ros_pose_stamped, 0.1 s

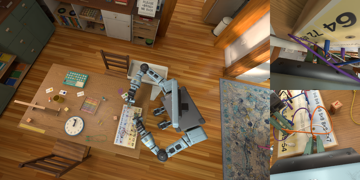R 513 -256 76, 39 54 -74, 81 -58 0, 12. L 470 -152 74, -7 -82 -57, 100 -8 0, 12. Base. Camera 591 8 1417, -16 -31 -94, -93 37 4
right_pose: {position: {x: 0.5134, y: -0.2561, z: 0.0755}, orientation: {x: -0.830, y: -0.428, z: -0.319, w: 0.162}}
right_gripper: {position: 0.0116}
left_pose: {position: {x: 0.4701, y: -0.1515, z: 0.0740}, orientation: {x: 0.652, y: 0.600, z: -0.340, w: 0.315}}
left_gripper: {position: 0.0116}
base: {forward: 0.0000, left: 0.0000, turn_left: 0.000}

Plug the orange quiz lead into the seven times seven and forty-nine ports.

right_pose: {position: {x: 0.5122, y: -0.2578, z: 0.0716}, orientation: {x: -0.832, y: -0.428, z: -0.313, w: 0.161}}
right_gripper: {position: 0.0000}
left_pose: {position: {x: 0.4701, y: -0.1516, z: 0.0680}, orientation: {x: 0.653, y: 0.601, z: -0.338, w: 0.313}}
left_gripper: {position: 0.0000}
base: {forward: -0.0001, left: 0.0000, turn_left: 0.000}
